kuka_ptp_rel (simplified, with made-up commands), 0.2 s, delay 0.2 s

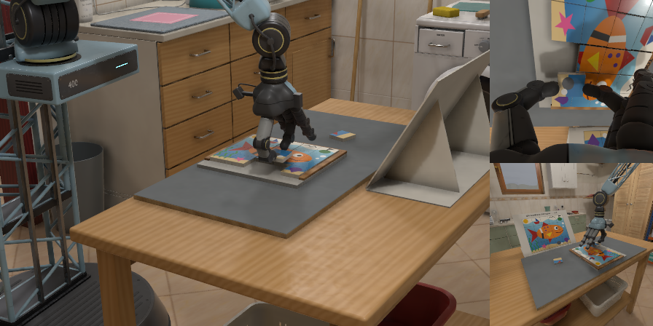R joints 26 44 33 108 -29 37 -64, 692 8 57, 0 9 -100, 6 99 9, 39, tips 0 -33 158, 30 114 166, 0 30 160, -30 113 167. Torso joints 493. Camera 1407 -1544 667, -43 83 -35, 89 45 -3

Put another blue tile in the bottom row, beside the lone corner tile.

PTP_REL {A1 -0.34, A2 0.21, A3 -0.45, A4 -0.22, A5 -0.12, A6 0.19, A7 0.38}
GRIP(24.5)
